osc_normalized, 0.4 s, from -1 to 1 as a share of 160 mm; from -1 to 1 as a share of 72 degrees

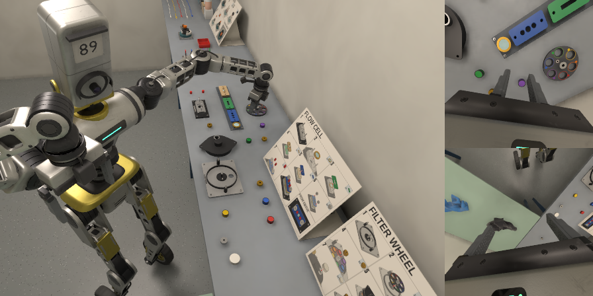R 327 -236 1313, 0 0 -100, 0 100 0, 110. L 244 696 958, -18 -1 -98, -3 100 0, 36. Base. Camera 769 -427 1833, -38 62 -68, 84 55 3

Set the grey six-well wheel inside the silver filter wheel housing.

[0.000, 0.000, 0.000, 0.000, 0.000, 0.000, -1.00, -0.052, 0.148, -0.029, 0.004, 0.047, -0.222, 0.34, 0.000, 0.000, 0.000]
